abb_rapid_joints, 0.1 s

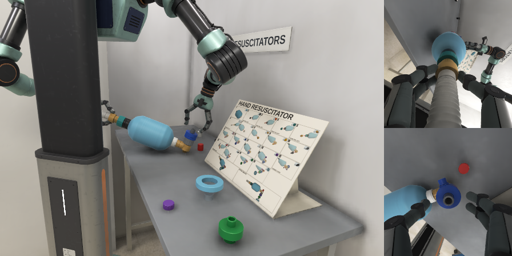R joints -25 42 115 55 -80 115, 300 -310 132, -1 31 -95, -17 -94 -30, 66, tips 0 -42 146, 12 41 147, -12 41 147. L joints -31 12 104 84 -80 86, 233 74 153, 2 -94 -33, 20 -32 93, 32, tips 0 24 144, 12 -25 146, -12 -24 146. Torso joints 937. Base. Camera -732 -514 396, 95 20 -25, 22 -98 4
T_ROB_R: MoveAbsJ [-24.9,42.3,115.4,55.2,-80.1,114.5], vmax, fine, tool0;
T_ROB_R: g_MoveTo 65.7;
T_ROB_R: Set_thumb [0.0,-42.0,145.8];
T_ROB_R: Set_index [11.5,40.7,146.6];
T_ROB_R: Set_middle [-11.5,41.0,146.7];
T_ROB_L: MoveAbsJ [-31.1,12.3,104.1,83.8,-80.2,86.1], vmax, fine, tool0;
T_ROB_L: g_MoveTo 31.5;
T_ROB_L: Set_thumb [0.0,24.2,144.4];
T_ROB_L: Set_index [11.5,-24.9,145.7];
T_ROB_L: Set_middle [-11.5,-24.0,145.5];
Set_torso [936.7];
Set_base [0.0,0.0,0.0];

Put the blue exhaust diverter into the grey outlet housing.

T_ROB_R: MoveAbsJ [-25.4,44.6,116.4,57.0,-79.6,115.9], vmax, fine, tool0;
T_ROB_R: g_MoveTo 66.2;
T_ROB_R: Set_thumb [0.0,-41.9,145.9];
T_ROB_R: Set_index [11.5,41.1,146.6];
T_ROB_R: Set_middle [-11.5,41.3,146.7];
T_ROB_L: MoveAbsJ [-31.1,12.4,104.1,84.0,-80.2,86.0], vmax, fine, tool0;
T_ROB_L: g_MoveTo 16.9;
T_ROB_L: Set_thumb [0.0,-13.8,124.3];
T_ROB_L: Set_index [11.5,8.3,131.6];
T_ROB_L: Set_middle [-11.5,7.3,131.9];
Set_base [0.0,0.2,0.0];
